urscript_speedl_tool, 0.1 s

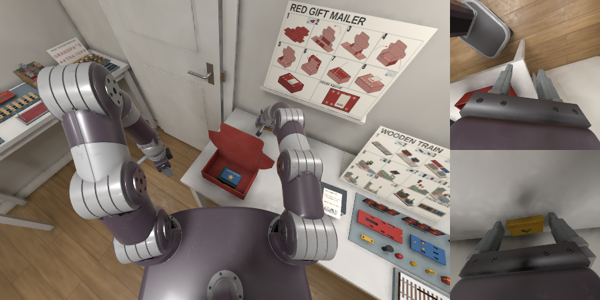R 246 785 661, 17 91 37, -91 1 41, 93. L -252 663 326, 0 100 0, -50 0 87, 50. Base. Head 0 57. Camera 810, 0 84 54, 100 0 0

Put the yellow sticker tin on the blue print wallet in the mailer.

speedl(in_tool([-0.059, -0.001, 0.048, 0.00, -0.09, 0.01]), a=5) # right
rq_move(3) # right
speedl(in_tool([0.000, 0.000, 0.000, 0.00, 0.00, 0.00]), a=5) # left
rq_move(119) # left
set_base([0.000, 0.000, 0.00])
set_head([0.00, 0.00])
